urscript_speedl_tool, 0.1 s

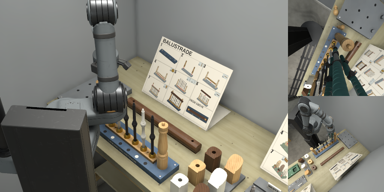R -159 993 1265, -1 100 3, -40 -3 92, 26. Base. Camera 2083, -1 63 78, 100 1 0

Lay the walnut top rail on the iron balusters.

speedl(in_tool([-0.042, 0.023, -0.188, 0.00, 0.00, 0.16]), a=5)
rq_move(123)
set_base([0.000, 0.000, 0.00])
